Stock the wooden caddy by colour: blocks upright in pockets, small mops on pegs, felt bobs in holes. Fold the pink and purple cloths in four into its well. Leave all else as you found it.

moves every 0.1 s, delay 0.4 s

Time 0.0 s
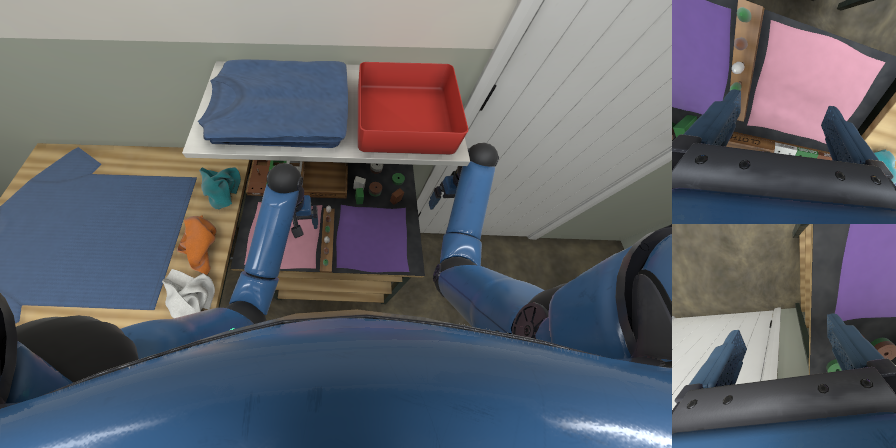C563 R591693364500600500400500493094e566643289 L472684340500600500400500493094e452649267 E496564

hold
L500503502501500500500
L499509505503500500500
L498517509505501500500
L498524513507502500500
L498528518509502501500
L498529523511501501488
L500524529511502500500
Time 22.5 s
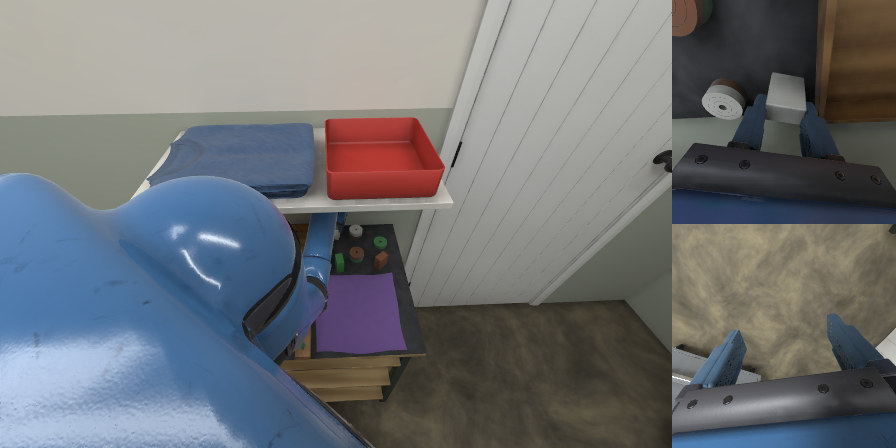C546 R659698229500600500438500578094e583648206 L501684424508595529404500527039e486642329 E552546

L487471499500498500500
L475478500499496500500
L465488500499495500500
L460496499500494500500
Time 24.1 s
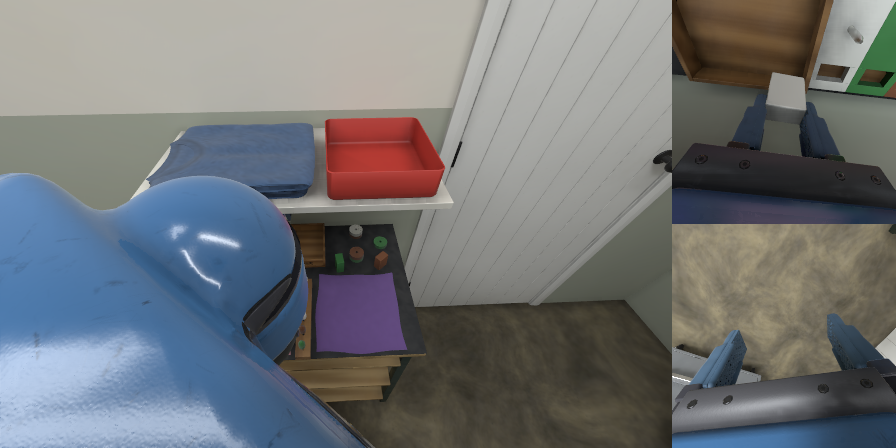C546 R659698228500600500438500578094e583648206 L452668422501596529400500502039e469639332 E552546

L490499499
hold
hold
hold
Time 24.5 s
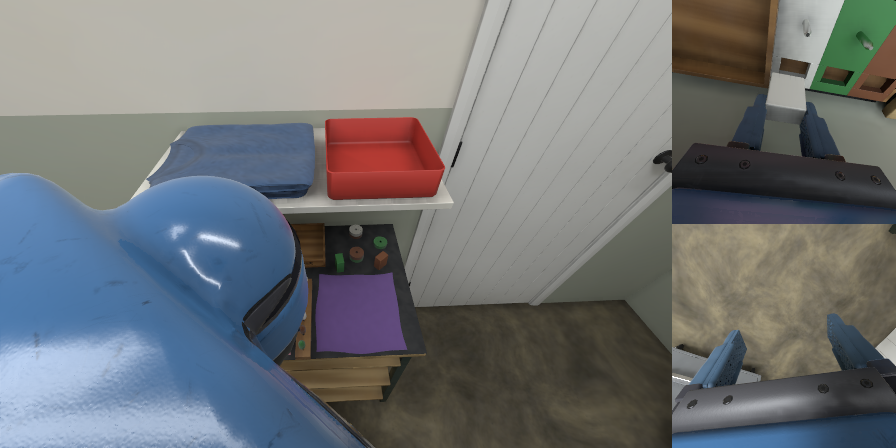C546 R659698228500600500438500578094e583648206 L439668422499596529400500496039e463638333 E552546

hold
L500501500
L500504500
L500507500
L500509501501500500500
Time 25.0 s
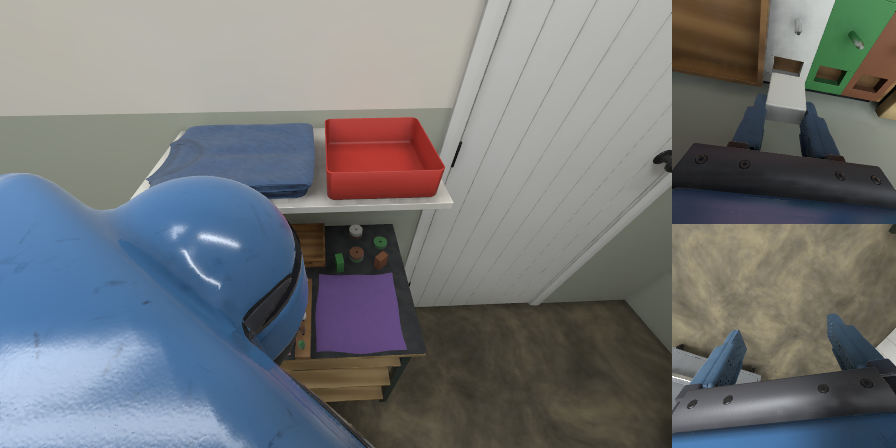C546 R659698228500600500438500578094e583648206 L438668422498596529400500495039e462637333 E552546

L500510501
L500511500
L500511500
L500510500
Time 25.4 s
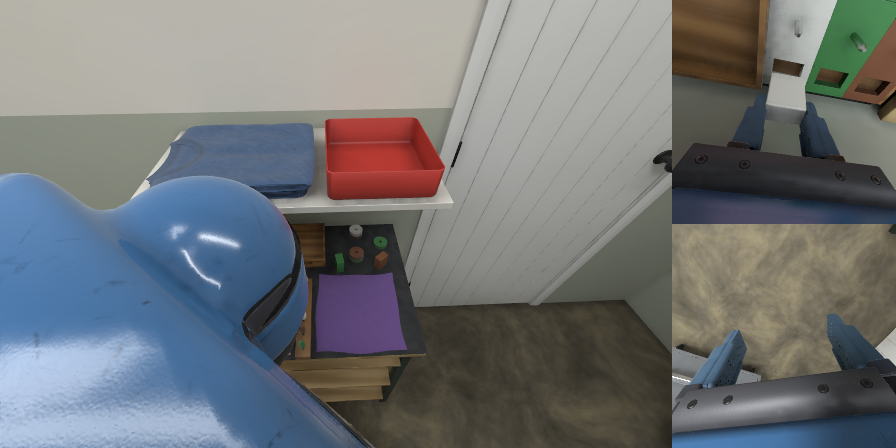C546 R659698228500600500438500578094e583648206 L438670422498596529400500495039e462638332 E552546

L500507500500501500500
L500505500
hold
hold
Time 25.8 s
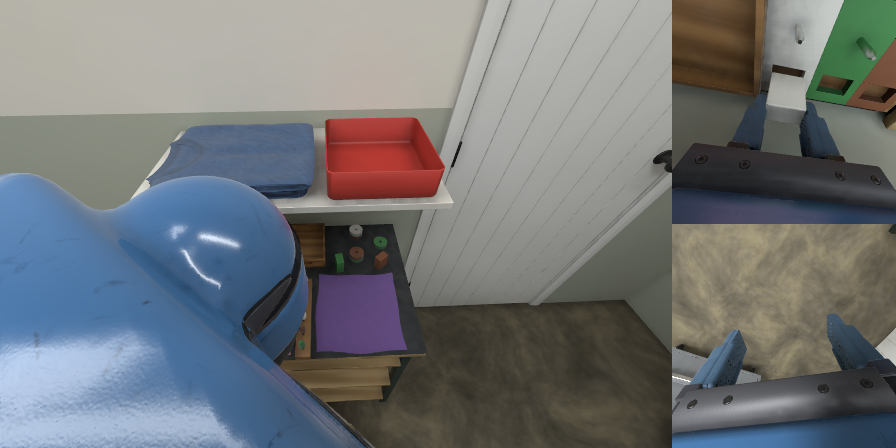C546 R659698228500600500438500578094e583648206 L438675422498595530400500495039e462639331 E552546

hold
hold
L500500500
L500501500
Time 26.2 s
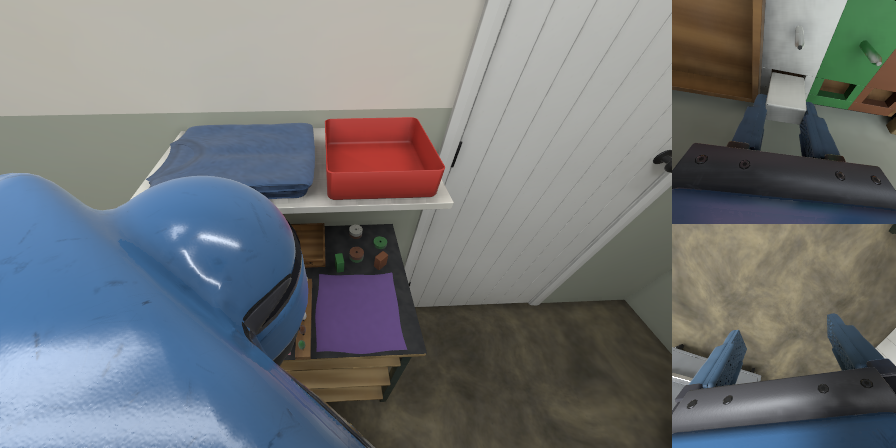C546 R659698228500600500438500578094e583648206 L438677422499595530400500495039e462639331 E552546

L500503500
L500504500
L500505500
L499505500
L499504500
L500503499
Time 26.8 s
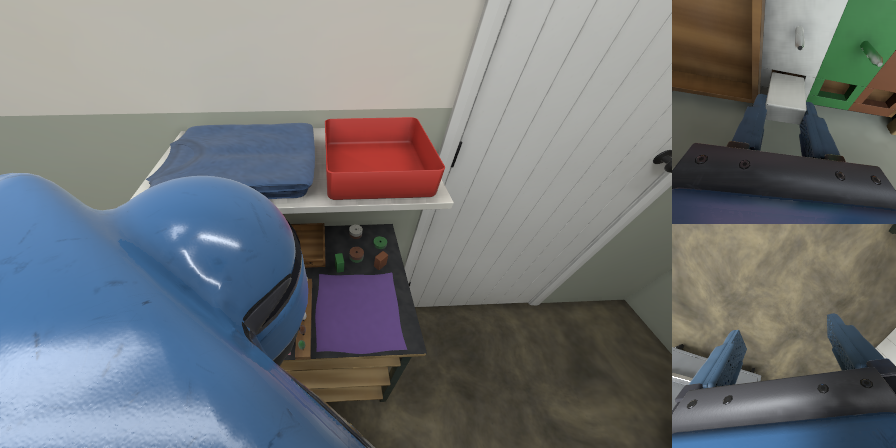C546 R659698228500600500438500578094e583648206 L438678423499595530400500495039e462639331 E552546

L500503499
L500502500
hold
hold
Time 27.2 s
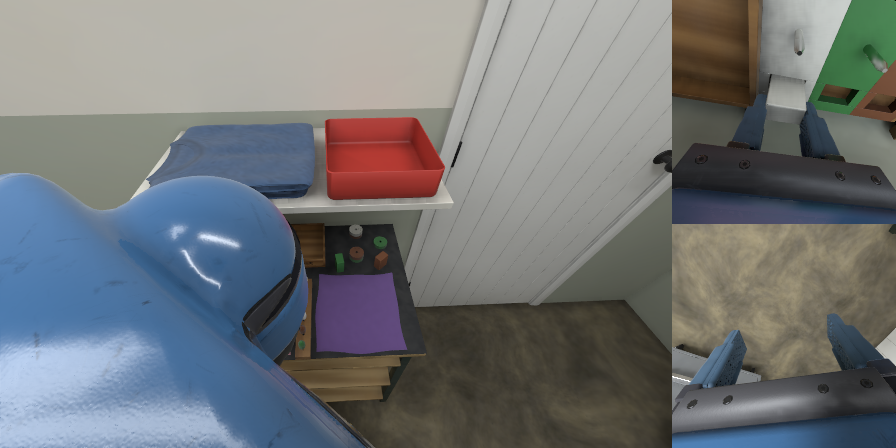C546 R659698228500600500438500578094e583648206 L437680423499595530400500495039e462639330 E552546

L500500500500500500514
L500500500500500500511
hold
hold
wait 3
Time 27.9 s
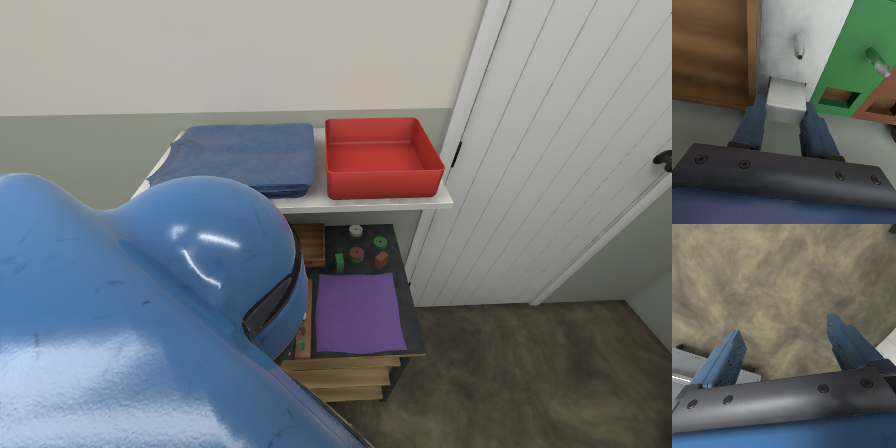C546 R659698228500600500438500578094e583648206 L438682423499595530400500495039e463639330 E552546

hold
L500493500
L500487499
L500484499
L501485499
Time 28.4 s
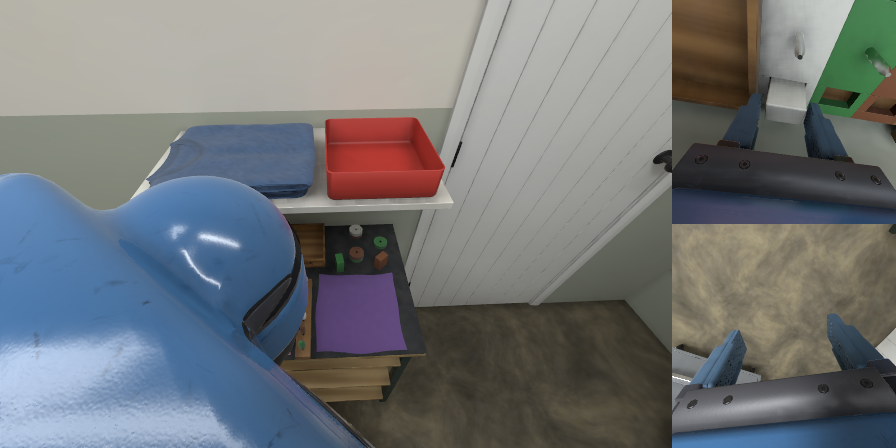C546 R659698228500600500438500578094e583648206 L438682423499595530400500495050e463639330 E552546

L506488497
L514492494500499500503
L525495490500497500500
L533497488501495500500
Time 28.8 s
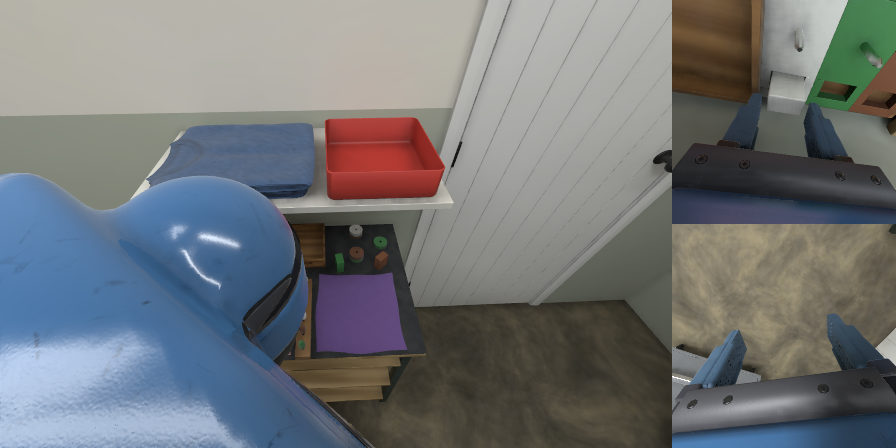C546 R659698228500600500438500578094e583648206 L438677422498595530400500495050e462639331 E552546

L539499486501494500500
L543500485501493500500
L545500484501492500500
L544500484501492500500
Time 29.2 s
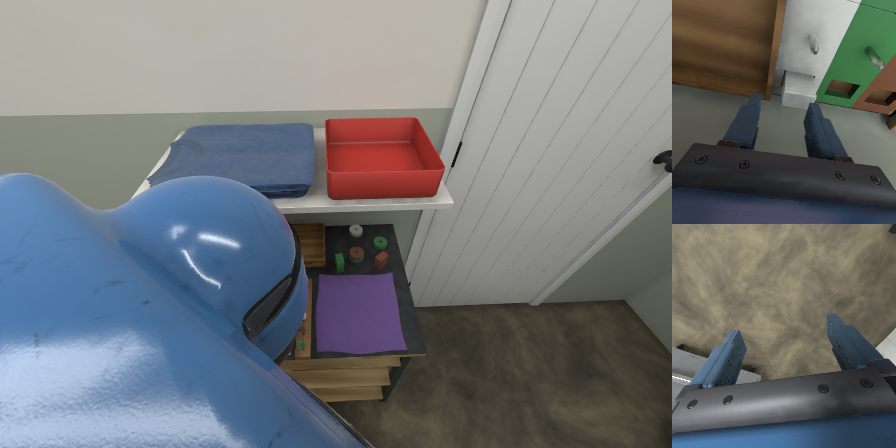C546 R659698228500600500438500578094e583648206 L444673420498595530400500493050e465641329 E552546

L544500485501492500500
L544501485501492500500
L544501485501492500500
L545501485501492500500
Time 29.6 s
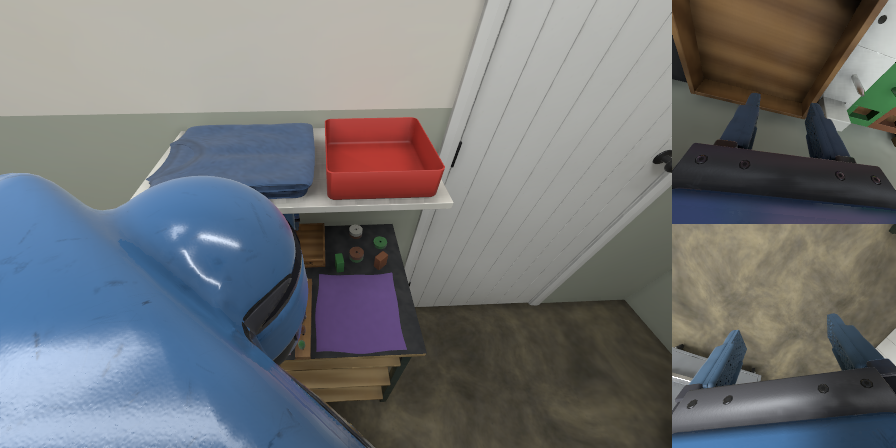C546 R659698229500600500438500578094e583648206 L465673413493595532402500481053e476647319 E552546

L545500486501492500500
L545501486501491500500
L545501487501491500500
L545502487501491500500
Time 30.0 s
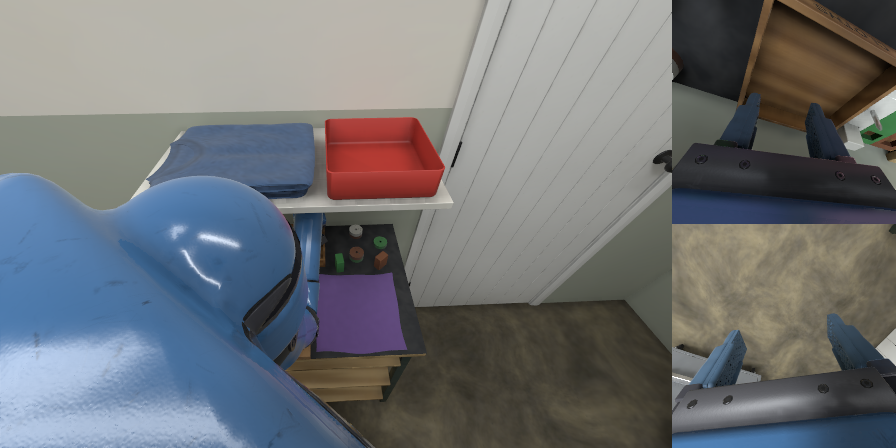C546 R659698228500600500438500578094e583648206 L482673407490594532405500470053e482649315 E552546

L545502487501490500500
L545502487501490500500
L545502487501491500500
L544502488501491500500
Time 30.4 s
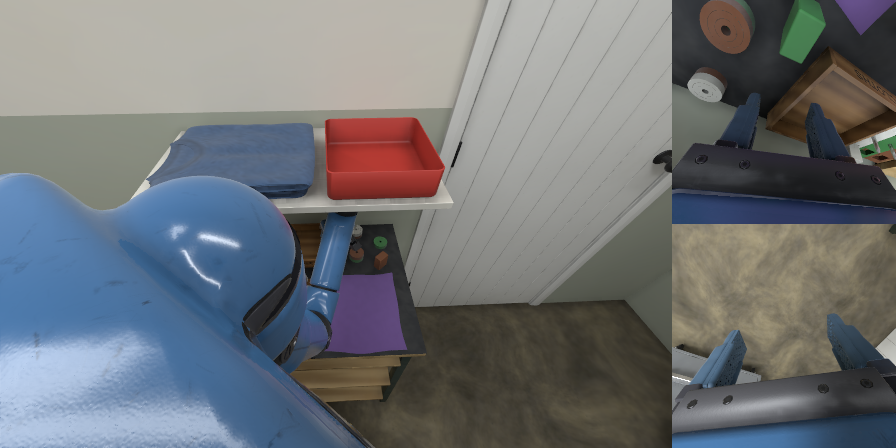C546 R659698229500600500438500578094e583648206 L504674400484593532410500456053e491650311 E552546

L541502489501491500500
L536502489500492500500
L528501492500494500500
L520500495500496500500
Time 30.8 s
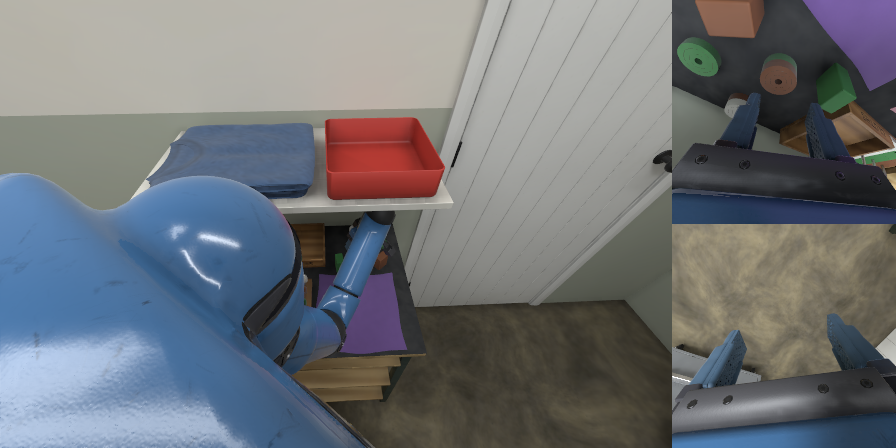C546 R659698228500600500438500578094e583648206 L522675395479593531417500444053e497649312 E552546

L510500497500498500500
L503500499
hold
hold
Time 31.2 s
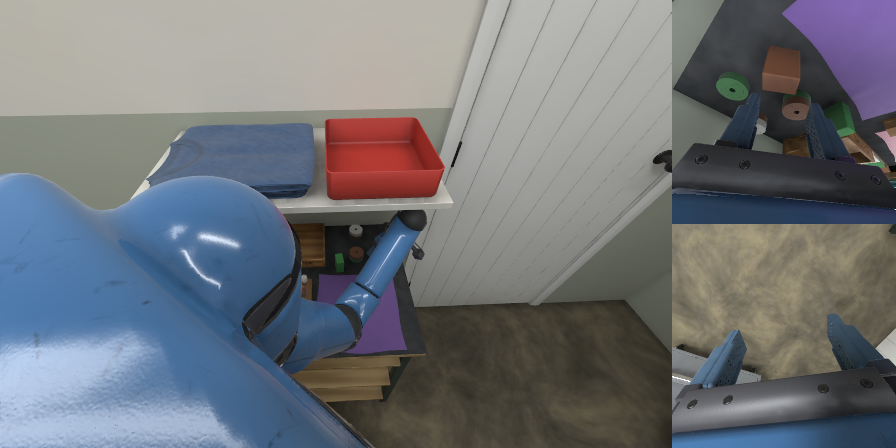C546 R659698228500600500438500578094e583648206 L537675391475592529424500435053e505646314 E552546

L499502500
L500506500
L500510500
L500513499
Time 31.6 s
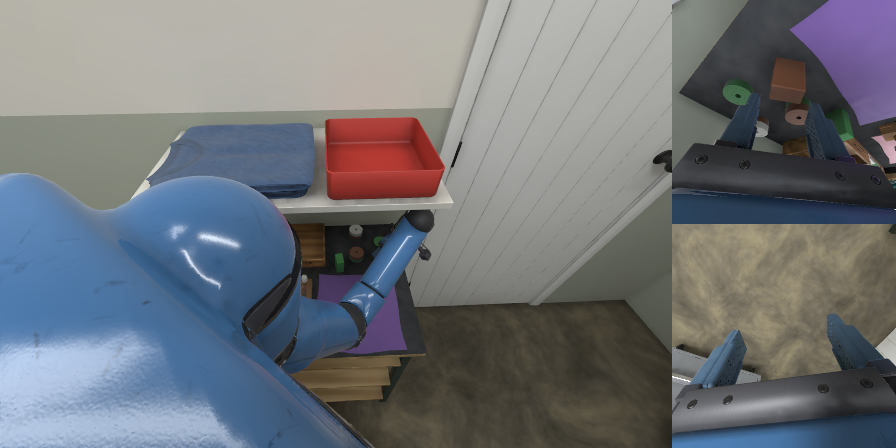C546 R659698228500600500438500578094e583648206 L540676390474592529425500433053e507645314 E552546

L499514499
L499514500
L499511500
L500508499
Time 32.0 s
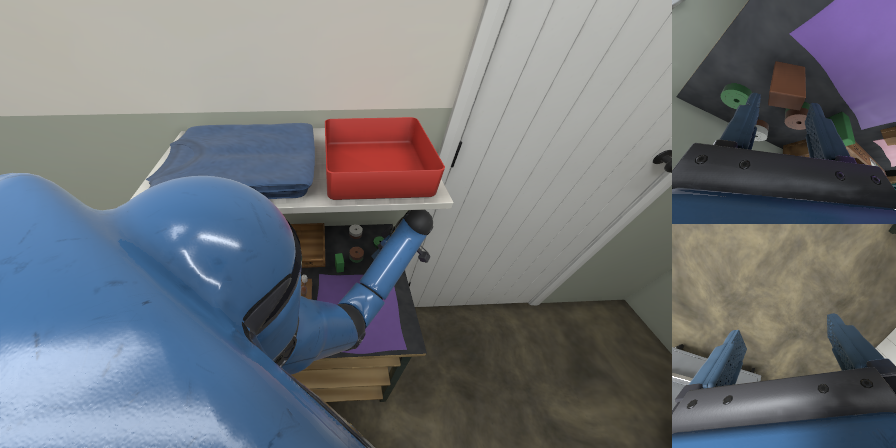C546 R659698228500600500438500578094e583648206 L540679390474592529425500433053e506645313 E552546

hold
L500501500
hold
hold
